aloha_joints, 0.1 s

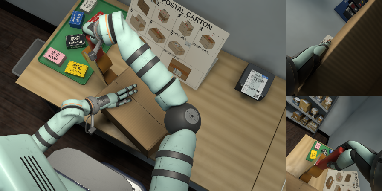R joints 86 7 -52 69 -129 83 159, 443 188 407, -4 1 -100, 32 95 -1, 16, tips 11 23 105, 18 51 106, 4 52 105. L joints -10 6 -22 119 27 -52 2, 385 75 160, 39 -21 -90, -78 44 -44, 23, tips 41 -89 62, 22 -120 81, 4 -129 85. Torso joints 397. Base. Camera 90 -176 1245, 31 16 -94, 49 -87 1
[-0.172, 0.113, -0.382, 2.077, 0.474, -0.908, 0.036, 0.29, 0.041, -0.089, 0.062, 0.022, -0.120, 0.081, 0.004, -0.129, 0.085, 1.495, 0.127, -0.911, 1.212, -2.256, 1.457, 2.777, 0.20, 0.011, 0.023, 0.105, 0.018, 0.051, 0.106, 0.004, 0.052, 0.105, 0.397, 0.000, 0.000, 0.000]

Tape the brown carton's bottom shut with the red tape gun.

[-0.161, 0.110, -0.377, 2.058, 0.480, -0.946, 0.048, 0.11, 0.040, -0.089, 0.063, 0.022, -0.114, 0.088, 0.005, -0.117, 0.097, 1.585, 0.105, -0.968, 1.102, -2.205, 1.581, 2.703, 0.01, 0.014, 0.051, 0.094, 0.017, 0.034, 0.099, 0.004, 0.043, 0.100, 0.397, 0.000, 0.000, 0.000]
